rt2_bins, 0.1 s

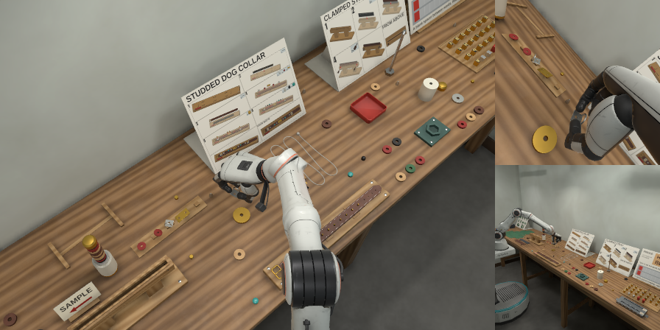R 656 -328 82, 9 2 -100, 94 32 9, 8, tips 25 45 155, 25 85 157, 9 63 95, -14 59 84, -31 58 77. Base. Camera 113 120 1361, 39 -36 -85, -68 -73 0

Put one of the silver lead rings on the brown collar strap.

0 115 114 130 129 128 124 255 128 128 128 128 128 128 128 128 128 128 128 128 128 128 128 128 128 128
